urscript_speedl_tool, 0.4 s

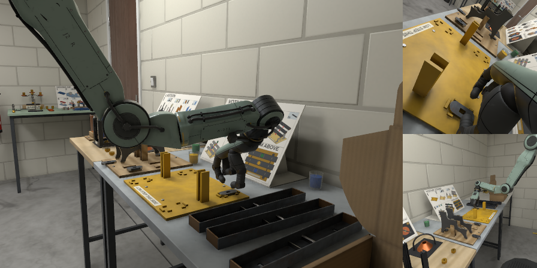R 85 306 832, 0 100 0, -52 0 86, 21, tips 23 28 129, 24 83 130, 8 53 80, -14 51 71. Base. Camera 329, 0 18 98, 100 -1 0

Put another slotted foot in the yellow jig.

speedl(in_tool([0.023, 0.171, -0.063, 0.02, 0.09, 0.02]), a=5)
rq_move(161)
set_thumb([-0.008, -0.033, 0.043])
set_index([-0.006, 0.026, 0.040])
set_middle([0.000, -0.001, 0.013])
set_ring([0.000, -0.001, 0.011])
set_base([0.000, 0.000, 0.000])
